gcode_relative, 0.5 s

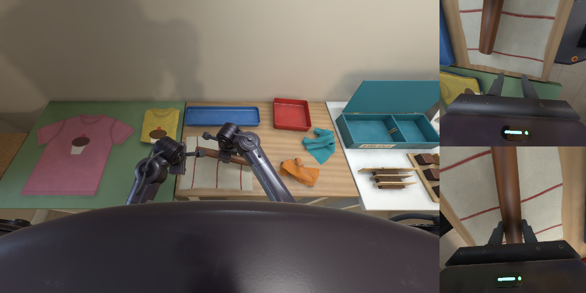R 439 -28 54, 6 1 -100, 96 -26 6, 37. L 381 148 111, 20 0 -98, -98 0 -20, 38. Base. Head 0 62. Camera 118 1 756, 47 0 -88, 0 -100 0

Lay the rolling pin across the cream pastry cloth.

T1 G91 G1 X-6.3 Y36.5 Z-26.3 A-0.5 B3.2 C13.5 S0.3
T2 G91 G1 X-0.1 Y0.8 Z-0.1
